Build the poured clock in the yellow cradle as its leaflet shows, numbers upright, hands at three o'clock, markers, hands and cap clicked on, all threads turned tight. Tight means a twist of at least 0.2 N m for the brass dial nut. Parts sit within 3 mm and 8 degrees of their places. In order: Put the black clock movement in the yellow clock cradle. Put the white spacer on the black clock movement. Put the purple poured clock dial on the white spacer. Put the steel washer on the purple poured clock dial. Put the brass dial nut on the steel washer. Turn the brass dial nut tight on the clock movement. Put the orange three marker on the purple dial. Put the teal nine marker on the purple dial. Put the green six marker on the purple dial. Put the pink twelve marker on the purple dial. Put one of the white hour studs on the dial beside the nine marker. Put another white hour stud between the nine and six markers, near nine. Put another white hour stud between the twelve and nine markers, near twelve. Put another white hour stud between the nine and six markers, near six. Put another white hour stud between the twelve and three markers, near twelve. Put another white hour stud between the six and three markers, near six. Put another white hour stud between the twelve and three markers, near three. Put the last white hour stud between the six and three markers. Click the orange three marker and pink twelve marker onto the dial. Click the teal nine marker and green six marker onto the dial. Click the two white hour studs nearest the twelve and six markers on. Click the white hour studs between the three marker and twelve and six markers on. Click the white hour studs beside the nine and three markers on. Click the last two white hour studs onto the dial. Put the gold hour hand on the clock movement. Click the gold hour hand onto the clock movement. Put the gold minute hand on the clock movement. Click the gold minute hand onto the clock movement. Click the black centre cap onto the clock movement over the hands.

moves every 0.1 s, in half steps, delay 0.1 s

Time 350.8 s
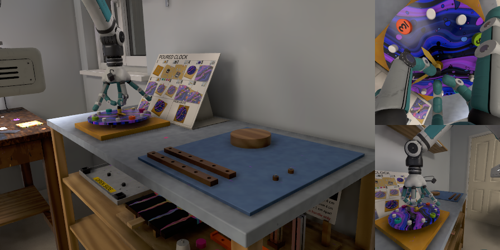C514 R432550547500600500439500579019t500482632i608465634m510514632r490514632l387464629e415422470

R501450456500498500500t500490500m506509500r494508500
R504442440t500489501i504499496m507509501r493509501
R503440432500498500500t500489505i504499496m507509505r493510505
R503452442t500489509i503499497m507509509r493510509
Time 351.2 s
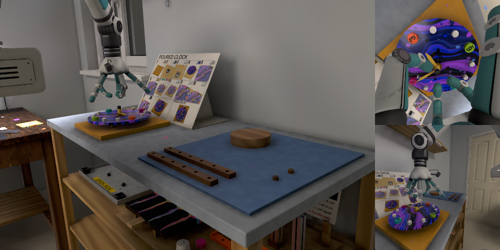C514 R433540539500600500438500578040t500472633i610464632m516523632r484522632l387464629e414411462

R502468460t500489511m507510512r494509511
R502484478t500490509r495507508
Rt500490505m506509506r493509506
Rt500490502m506509502r493509503
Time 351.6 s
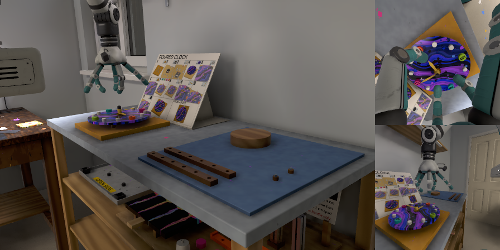C514 R433533530500600500437500578068t500457645i613464629m525534644r476534644l387464629e414403454

Rt500489500m507510501r492510501
R499496496t500489500m507510500r493510500
Rt500488500m507510500r493510500
Rt500488500m507510500r493510500
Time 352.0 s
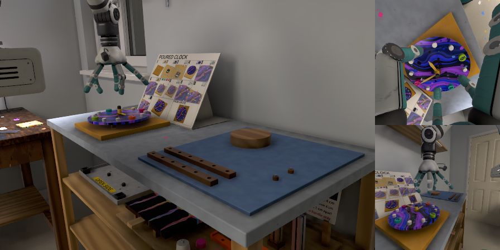C514 R433533530500600500437500578095t500444646i613464629m532545647r467545646l387464629e414403454

Rt500488500m507510500r493510500
Rt500490500m506508500r494508500
R500498498t500494500
hold
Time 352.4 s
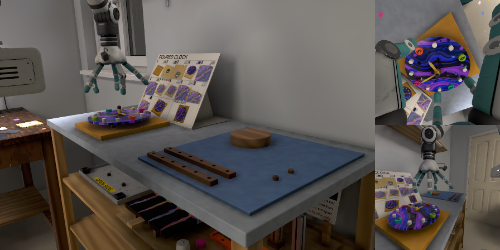C514 R433532529500600500437500578124t500430647i613464629m541556647r459556647l387464629e414403454

hold
hold
hold
hold
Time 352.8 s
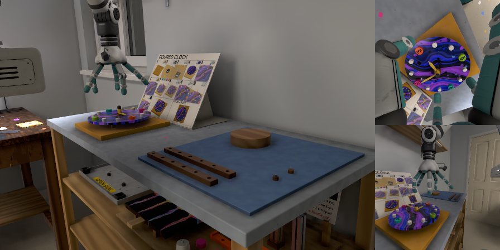C514 R433532530500600500437500578129t500427647i613464629m542558647r457559647l387464629e414403454

hold
hold
hold
hold
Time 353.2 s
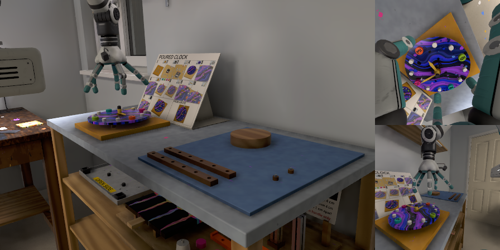C514 R433532530500600500437500578129t500427647i613464629m542558647r457559647l387464629e414403454

done
